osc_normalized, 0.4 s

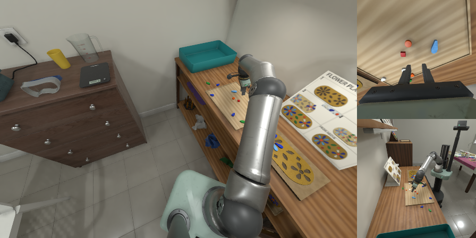R 747 -1 66, 9 -32 -94, 96 29 -1, 29. Base. Camera -1 177 640, 52 21 -82, 38 -93 0

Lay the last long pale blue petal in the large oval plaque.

[0.264, 0.198, -0.133, -0.056, -0.021, 0.099, 0.48, 0.000, 0.000, 0.000]
